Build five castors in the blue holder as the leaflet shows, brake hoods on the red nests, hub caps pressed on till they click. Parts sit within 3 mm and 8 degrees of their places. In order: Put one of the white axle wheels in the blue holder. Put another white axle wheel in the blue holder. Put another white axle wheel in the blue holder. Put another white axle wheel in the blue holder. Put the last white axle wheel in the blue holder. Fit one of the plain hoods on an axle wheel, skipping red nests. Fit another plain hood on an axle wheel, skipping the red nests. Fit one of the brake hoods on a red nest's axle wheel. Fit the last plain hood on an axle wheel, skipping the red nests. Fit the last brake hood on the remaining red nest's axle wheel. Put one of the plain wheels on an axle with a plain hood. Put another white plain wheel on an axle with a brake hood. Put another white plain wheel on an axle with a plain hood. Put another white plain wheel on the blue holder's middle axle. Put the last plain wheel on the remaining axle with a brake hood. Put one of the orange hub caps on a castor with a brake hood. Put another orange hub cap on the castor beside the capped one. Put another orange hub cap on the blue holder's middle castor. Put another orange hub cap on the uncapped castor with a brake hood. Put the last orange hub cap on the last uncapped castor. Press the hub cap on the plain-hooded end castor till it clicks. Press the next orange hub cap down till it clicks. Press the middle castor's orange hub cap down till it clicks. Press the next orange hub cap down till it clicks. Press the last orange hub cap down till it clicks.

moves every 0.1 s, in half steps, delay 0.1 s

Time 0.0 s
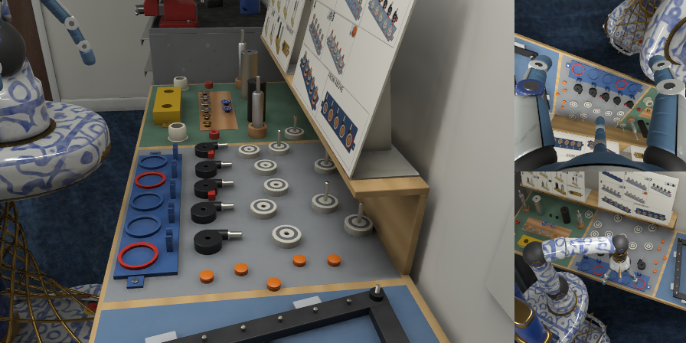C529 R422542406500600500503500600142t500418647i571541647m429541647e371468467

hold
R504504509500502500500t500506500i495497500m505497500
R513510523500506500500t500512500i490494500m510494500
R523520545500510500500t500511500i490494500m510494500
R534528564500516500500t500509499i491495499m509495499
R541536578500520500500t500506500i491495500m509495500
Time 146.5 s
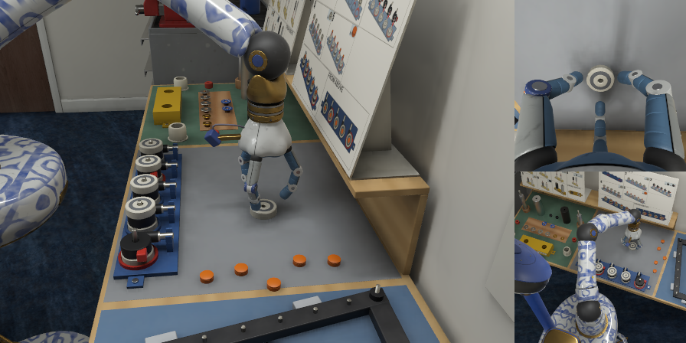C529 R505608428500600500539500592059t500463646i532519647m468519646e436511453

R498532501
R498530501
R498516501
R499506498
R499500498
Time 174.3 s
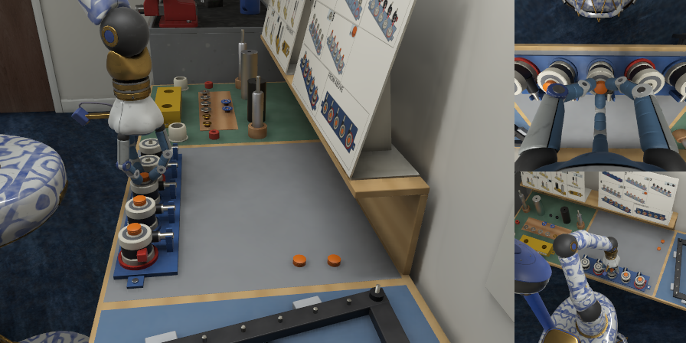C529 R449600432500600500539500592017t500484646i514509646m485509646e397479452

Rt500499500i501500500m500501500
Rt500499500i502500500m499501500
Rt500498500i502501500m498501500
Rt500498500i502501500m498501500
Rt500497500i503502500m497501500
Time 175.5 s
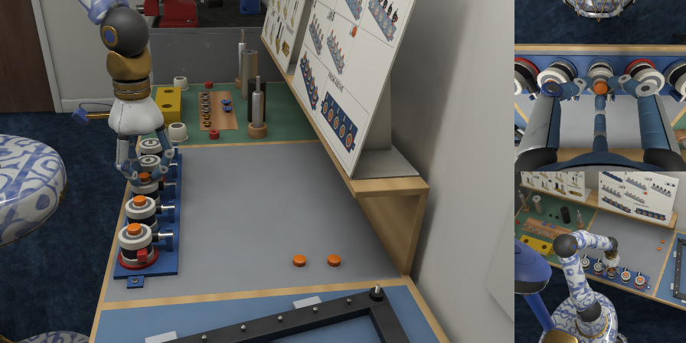C529 R449600432500600500539500592028t500478646i519511646m481511646e396479452

R503474498
R520472487
R541478472
R567486457
R582492447e572528495
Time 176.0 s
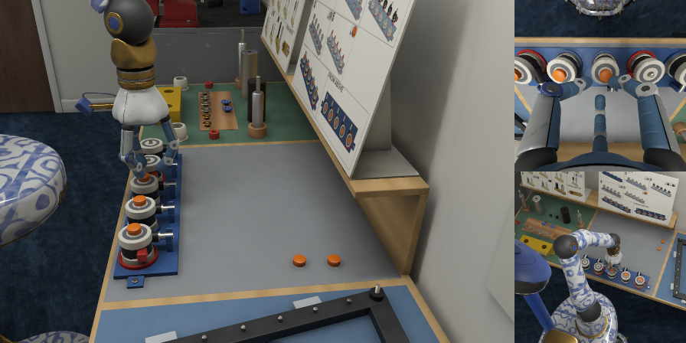C529 R456594428500600500539500592028t500478646i519511646m481511646e400480452

R591502441
R592512440
R592524440
R590532444
R590534444
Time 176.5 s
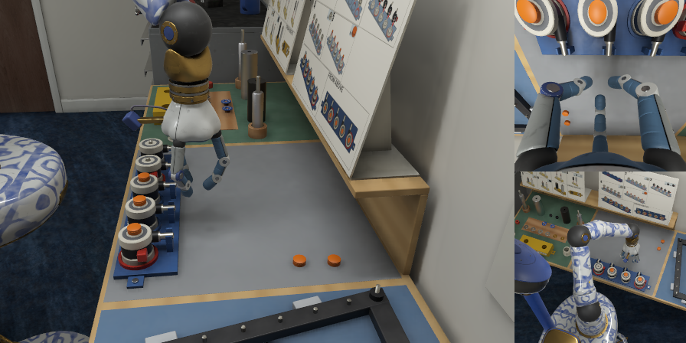C529 R482598412499600500539500592028t500478646i519511646m481511646e424493448

R592532443
R592530443
R592528443
R588526445
R580524451
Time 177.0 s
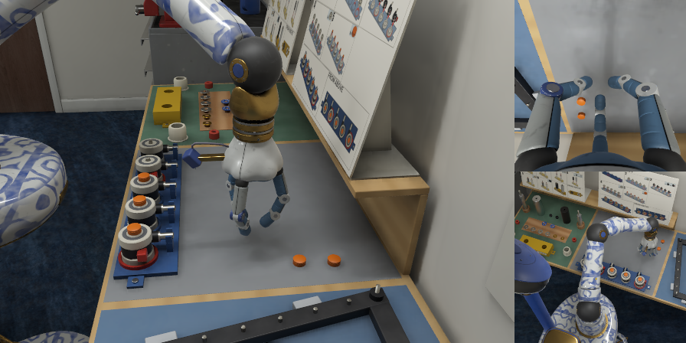C529 R504605399499600500540500592028t500478646i519511646m481511646e444512437

R560520464
R538516477
R518508490
hold
hold
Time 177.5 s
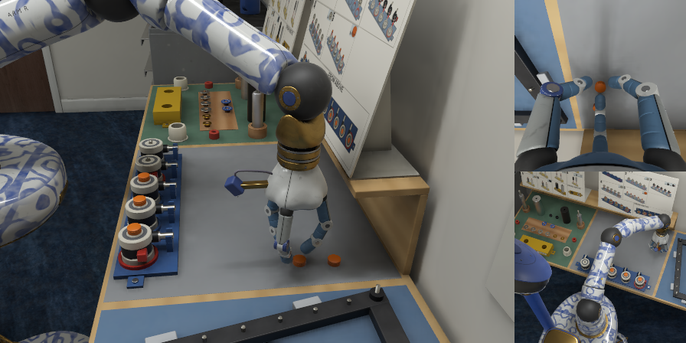C529 R516609392500600500540500592028t500478646i519511646m481511646e449521430

R501500502500500500500
hold
hold
R510510500
R518520502
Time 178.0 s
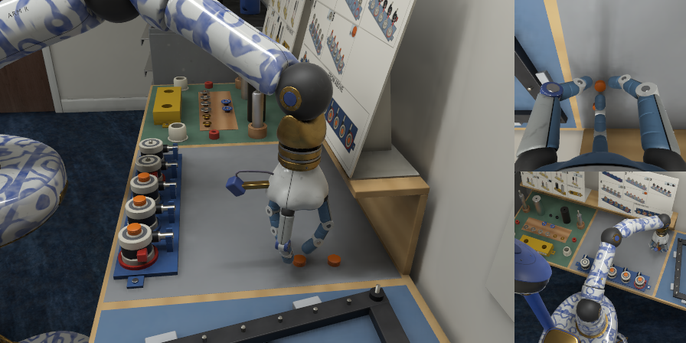C529 R516609392500600500540500592028t500478646i519511646m481511646e450522430

R514528500
R504526499
R501514502
hold
R500504500
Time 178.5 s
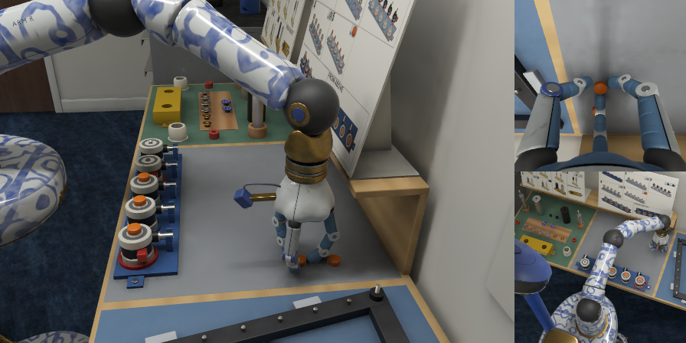C529 R519614392500600500540500592028t500478646i519511646m481510646e451526429

Ri501500501m499501501
Rt500502501i499499501m501500501
Rt500504500i497498500m503498500
Rt500505500i496498500m504498500
Rt500506500i496497500m505498500
Rt500505500i496498500m504498500
Rt500505500i496498500m504498500
Rt500502499i498499499m502498499
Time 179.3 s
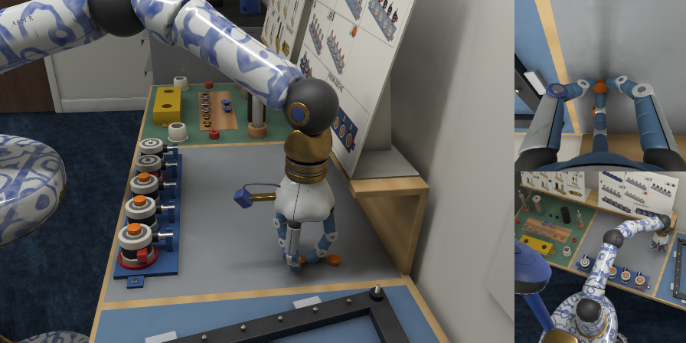C529 R519614392500600500540500592018t500484647i515509647m485509647e451526429

Rt500505497i494497497m506496497
R499504503
R496494505m505497497
R490482510i495497498
R471474525
R449474542e467440547
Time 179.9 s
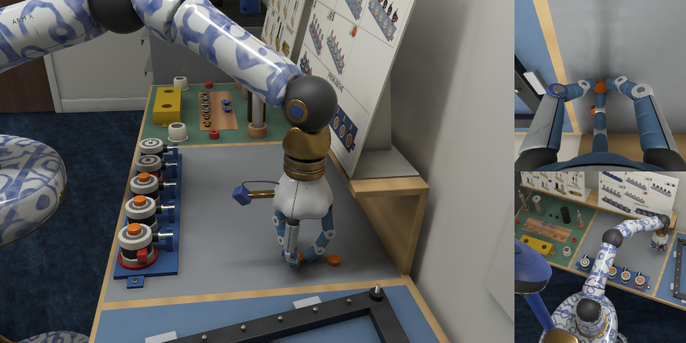C529 R517612394500600500540500592017t500484646i515509646m486508646e449521432

R432476560e454430557
R422478567e445430561
R417478573
R417478573
R416478572
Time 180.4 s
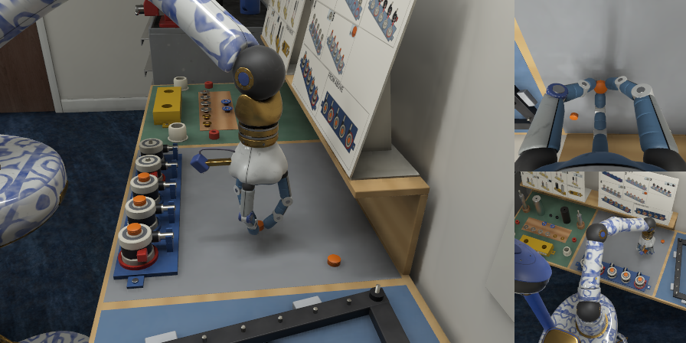C529 R498606410501600500540499592017t500484646i515509647m486508646e434503447

R416476572
R418476572t500504499i495496497m506498498
R418474572
R420472574
R420472574
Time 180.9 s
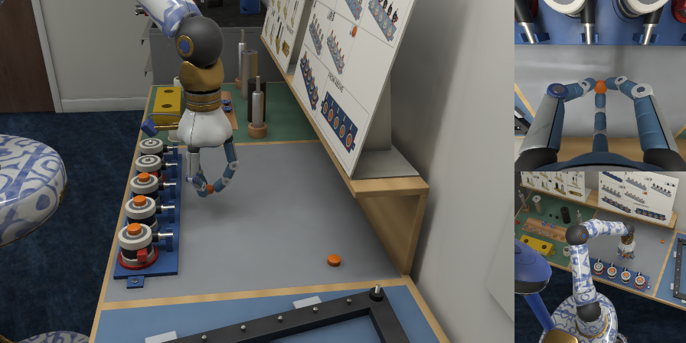C529 R475600429501600500540500592017t500484647i515508646m486509646e413489457

R418476575500500500500e410456510
R418480572e412460502
R422488570e422470500
R429496563
R443502548t500504498i494498497m504497498
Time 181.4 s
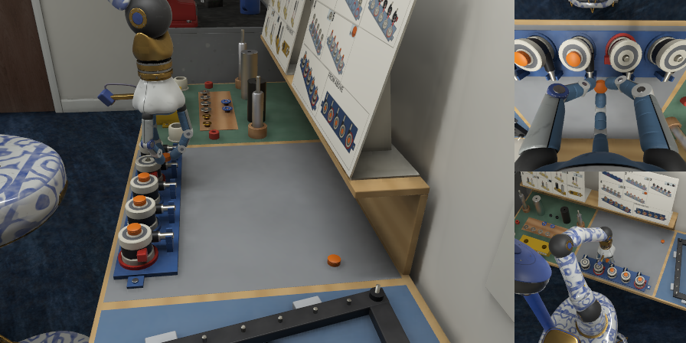C529 R454595447501600500539500592017t500484647i515508646m486509646e390480457

R463506530
R484506516
R496502505
hold
hold
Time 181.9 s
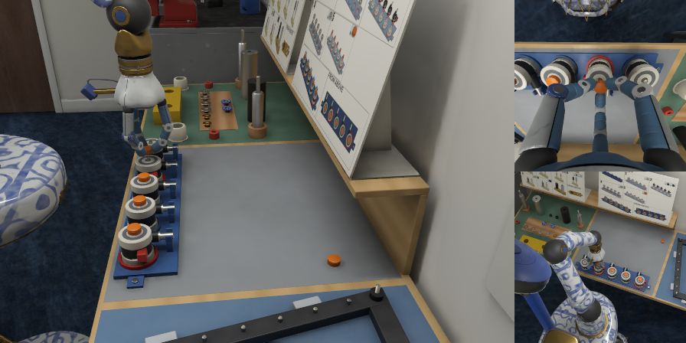C529 R447596452500600500539500592017t500484647i515509646m486508646e387479458

R501508497
R502516496
R502518496
R499514498
R499508498
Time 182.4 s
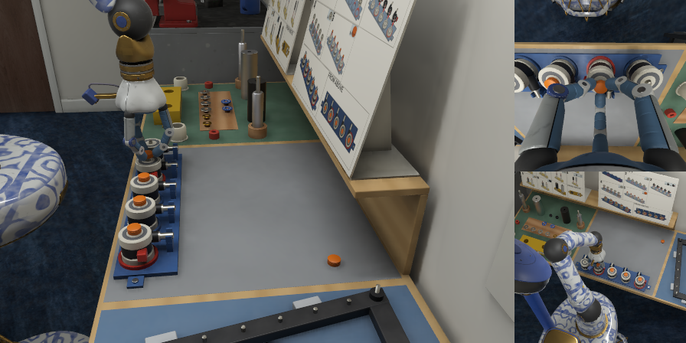C529 R447599452500600500540500592017t500484647i514509646m486508646e389480459

R500504500
Ri495497498m506498497
hold
Rt500503499i496498499m504499498
Rt500501500i499499500m501499500
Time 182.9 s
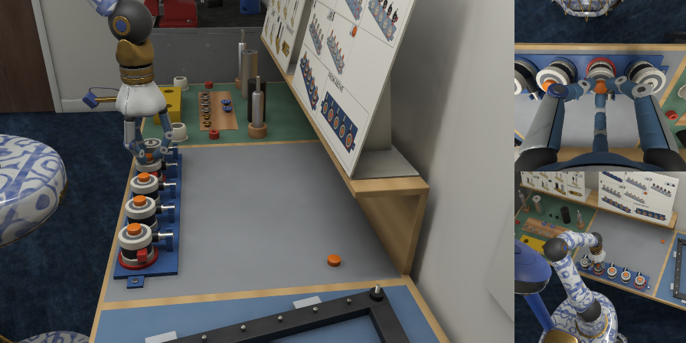C529 R447600452500600500539500592017t500484646i515509646m486509646e389481459

Rt500499500i500500499m499500500
Rt500499500i501501499m498500500
R500500500t500498500i502501500m498501500
Rt500497500i502502500m498501500
Rt500496500i503502500m497502500
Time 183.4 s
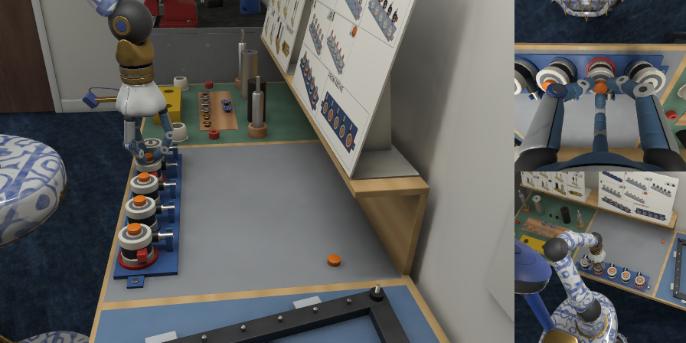C529 R447600452500600500539500592021t500482647i516510646m484509646e389481459

Rt500496500i502501500
Rm498501500
Ri501500501
hold
R500498500
R500496500
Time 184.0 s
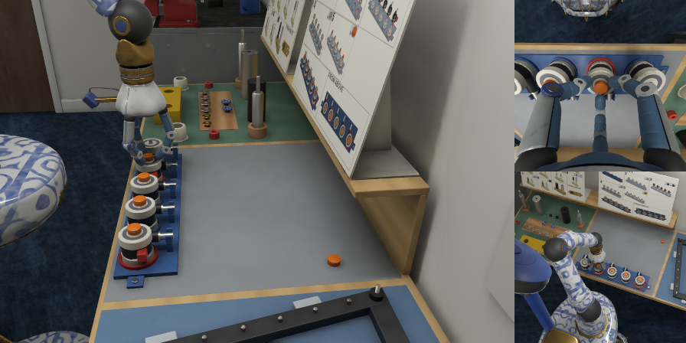C529 R447600452500600500539500592028t500478647i519511647m481511646e389481459

R500486500
R505474497
R519472485
R537476470
R558482451
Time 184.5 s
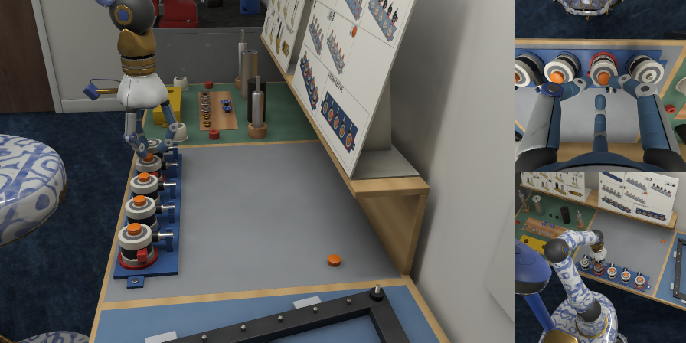C529 R453594448500600500539500592028t500478647i519511647m481511646e390479457

R575488439501500497500
R585498433500500493500
R584504431500500486500
R584514431501500477500
R583522434503500472500
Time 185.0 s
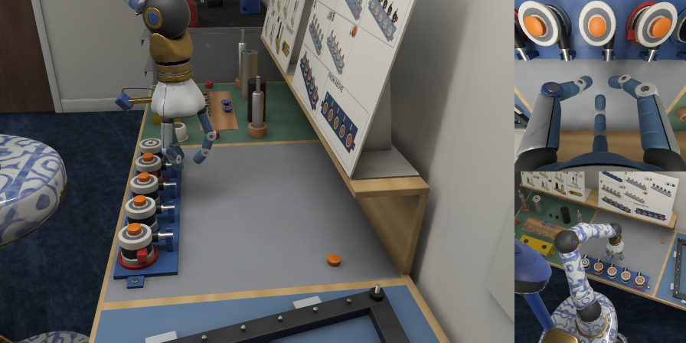C529 R476595431512599502539494592028t500478647i519511647m481511646e406484454

R582526435504500466500
R582528435504500463500
R582526432504500463500
R583524434502500464500
R585522433502500464500
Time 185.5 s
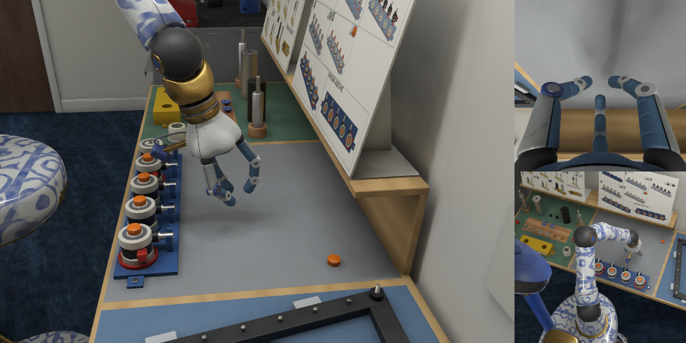C529 R499602414541591505535479591028t500478647i519511647m481511646e421487439

R584520431502502464500
R582518432503502469500
R582516435503500472500
R581518438502500474500
R574518442501500477500
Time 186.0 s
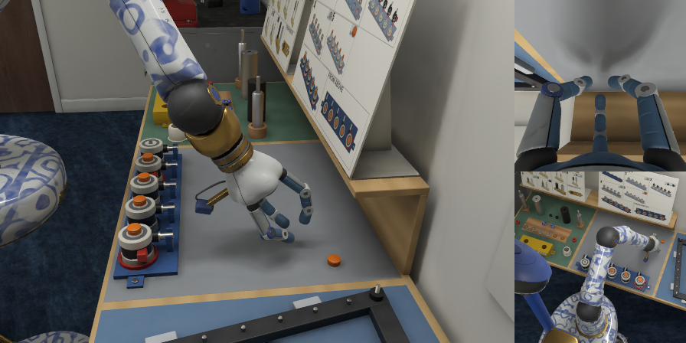C529 R520606398560580507530470591028t500478647i519511647m481511646e435497423

R557514456502500484500
R537508473500500490500
R518504488
hold
hold
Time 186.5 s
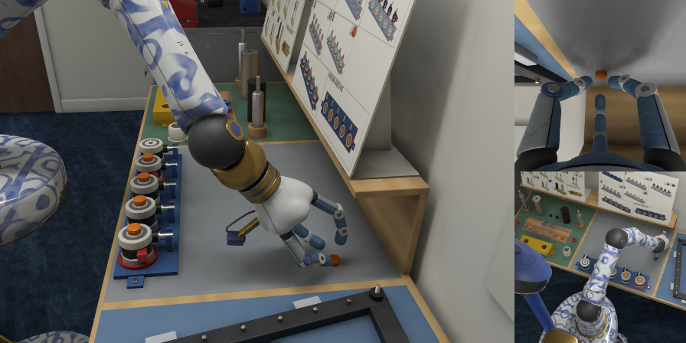C529 R529609392566575508527467590028t500478647i519511647m481511646e441504419

hold
R514502503t500506500i495497500m504498500
R528504505
R535506505m504498500
R532506505t500504498i495497498m505497498
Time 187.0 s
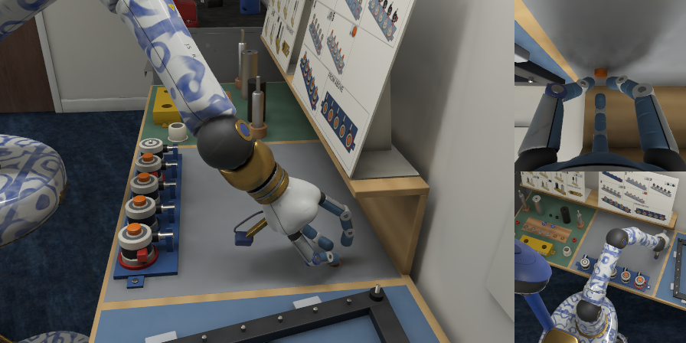C529 R534609392566575508527467590019t500483647i515509647m484509647e443507419

R528510505t500501500i499500500m501499500
R521512503
R510514500t500499501
R500512500i501500500
R493506500
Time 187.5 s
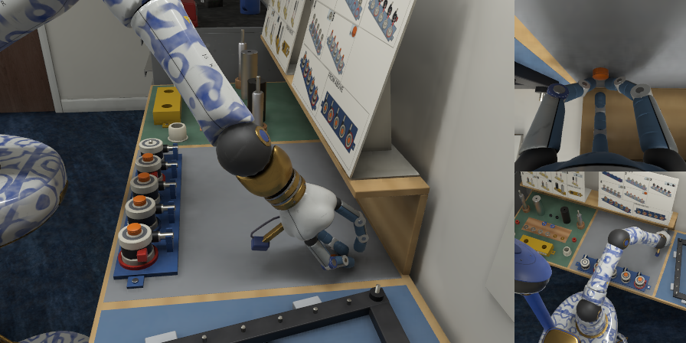C529 R538613393566575508527467590016t500484647i514508647m486508646e445511418

R490502500
R482500498t500499500
R474500498
R466500496
R462500497
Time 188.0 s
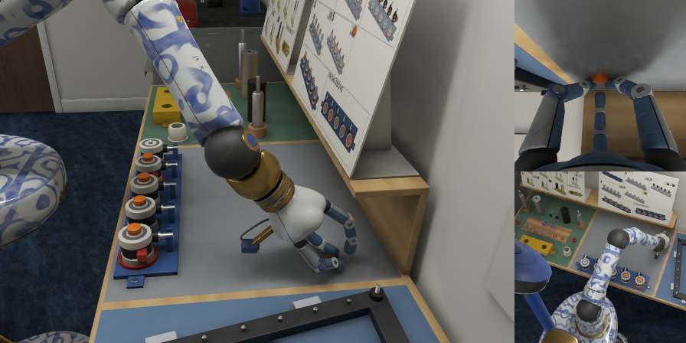C529 R533613392566574507527467590017t500484647i514508646m486508646e444508419

R459500496
R461500495500500500500
R465500495e494490509
R471500496
R483500500
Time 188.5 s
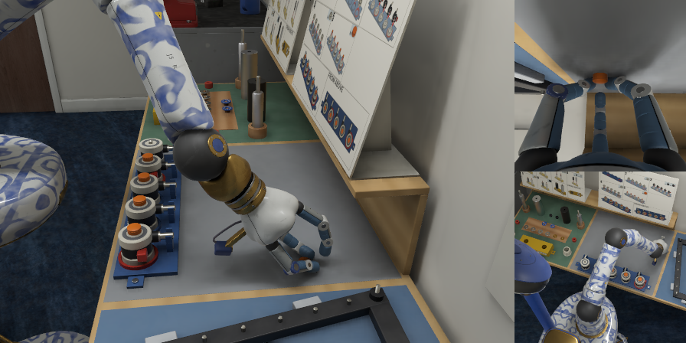C529 R523613391567574508527467590017t500484647i514508646m486508646e441504420

hold
hold
R500500500
R500498500t500497500i503502500m497502500
R500488500t500493500i505503500m495503500
R501476502501500504500
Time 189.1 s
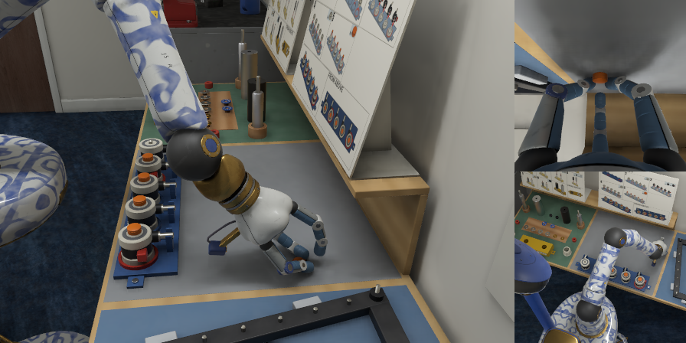C529 R522612391566574508527467590022t500481647i516509646m484509646e441503420

R502474503500500514500t500497500
R504478502498500526500
R504486499497500531500
R502490496495500532500
R497494499495500535500
